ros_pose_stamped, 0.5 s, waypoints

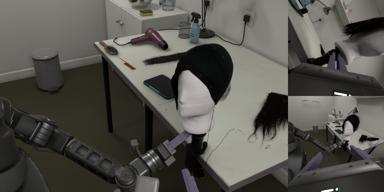R 329 -187 335, 43 79 -44, 90 -33 29, 110. L 643 132 101, 96 17 24, -9 -59 80, 8. Camera 173 -464 721, 38 75 -54, 89 -45 0
right_pose: {position: {x: 0.3286, y: -0.1868, z: 0.3346}, orientation: {x: -0.648, y: -0.547, z: -0.494, w: 0.194}}
right_gripper: {position: 0.1100}
left_pose: {position: {x: 0.6429, y: 0.1321, z: 0.1013}, orientation: {x: 0.518, y: 0.334, z: 0.727, w: 0.303}}
left_gripper: {position: 0.0081}

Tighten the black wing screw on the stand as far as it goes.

right_pose: {position: {x: 0.3288, y: -0.1878, z: 0.3342}, orientation: {x: -0.648, y: -0.547, z: -0.494, w: 0.194}}
left_pose: {position: {x: 0.6456, y: 0.1221, z: 0.1014}, orientation: {x: 0.615, y: 0.049, z: 0.786, w: -0.044}}
left_gripper: {position: 0.0000}
